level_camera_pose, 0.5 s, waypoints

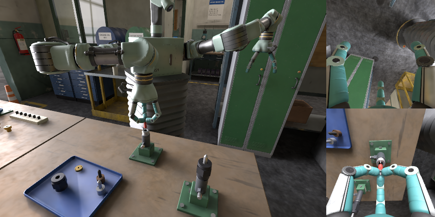R -63 291 503, -1 100 0, 78 0 63, 6, tips 0 -11 132, 10 5 132, -10 5 132. L 526 161 875, 0 100 0, -88 0 -48, 142, tips 0 82 147, 71 -41 147, -71 -41 147. Base. Camera 450, 1 43 91, 100 -1 0
R484573376499600500578500563006t500500500i500500500m500500500 L632540469500600500412500452142t500500500i500500500m500500500 B500500500

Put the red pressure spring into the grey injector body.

R484576376499600500578500563000t500503498i496498497m504498497 L631540469500600500412500452142
